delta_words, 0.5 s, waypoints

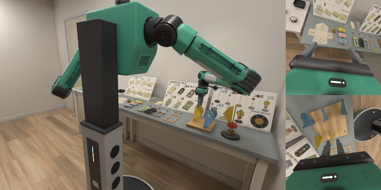R 431 326 997, -3 100 3, -69 0 -72, 21. L -421 199 1340, 61 61 51, 72 -15 -68, 110. Base. Camera 500, 1 26 97, 100 -2 0

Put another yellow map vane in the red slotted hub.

R left 4 down 2 away 4 ccw 5 L right 0 B500500500
